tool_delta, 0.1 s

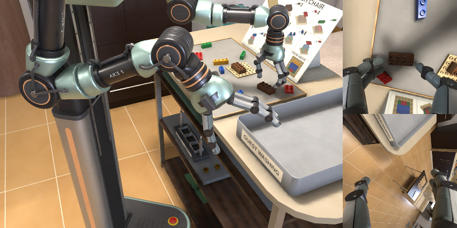R 137 469 569, 61 77 -17, 77 -63 -11, 126, tips 0 -75 146, 12 74 147, -12 74 147. L 337 655 1103, 0 100 0, -59 0 81, 67, tips 0 43 143, 12 -42 143, -12 -42 143. Base. Camera 712, -2 59 81, 100 3 0

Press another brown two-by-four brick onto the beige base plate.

R500500500i500500500m500500500 L500501503500500500501i500500500m500500500 B500500500
